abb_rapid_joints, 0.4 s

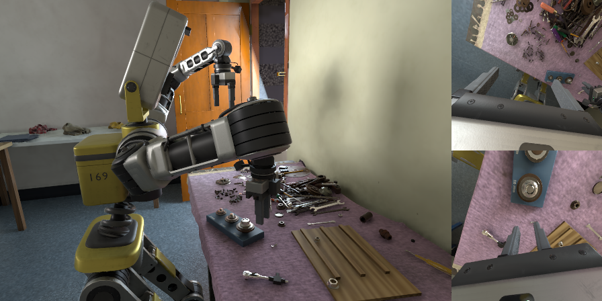R joints 119 43 -119 124 -77 71 118, 352 -153 96, 0 1 -100, 69 72 0, 29. L joints 157 51 -121 98 -48 110 -119, 340 271 372, 0 0 -100, 31 -95 0, 110. Torso joints 351. Base. Camera 119 -818 472, 19 95 -25, 98 -21 -4
T_ROB_R: MoveAbsJ [118.6,42.8,-119.4,124.0,-77.1,71.1,117.5], vmax, fine, tool0;
T_ROB_R: g_MoveTo 28.9;
T_ROB_L: MoveAbsJ [157.4,51.2,-120.6,98.3,-47.5,109.8,-118.7], vmax, fine, tool0;
T_ROB_L: g_MoveTo 110.0;
Set_torso [350.5];
Set_base [0.0,0.0,0.0];

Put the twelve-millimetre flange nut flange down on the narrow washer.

T_ROB_R: MoveAbsJ [117.1,55.2,-120.2,115.2,-78.9,77.0,65.7], vmax, fine, tool0;
T_ROB_L: MoveAbsJ [157.4,51.1,-120.6,98.2,-47.5,109.8,-118.7], vmax, fine, tool0;
Set_base [-0.2,0.0,0.0];
